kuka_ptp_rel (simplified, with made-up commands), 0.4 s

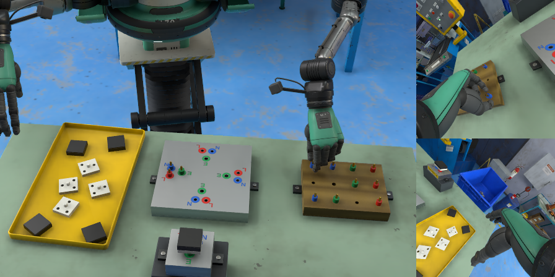R joints 98 69 -59 100 -103 88 -153, 539 -344 272, 0 0 -100, 100 0 0, 96, tips 15 -12 123, 21 106 124, 4 106 125, -13 107 122, -28 104 102. L joints 95 71 -93 107 61 -56 45, 557 304 48, 0 1 -100, -100 0 0, 12, tips 16 -27 125, 15 -66 125, 6 -43 74, -10 -41 66, -21 -39 59. Torso joints 228. Base. Camera 1456 -86 997, -73 11 -68, 15 99 0

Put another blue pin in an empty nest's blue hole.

L: PTP_REL {A1 -0.06, A2 -0.07, A3 -0.02, A4 0.01, A5 -0.10, A6 0.02, A7 0.12}
L: GRIP(0.0)
L: SET_thumb({thumb_x -0.9, thumb_y -7.9, thumb_z 0.0})
L: SET_index({index_x 0.2, index_y 6.3, index_z 0.2})
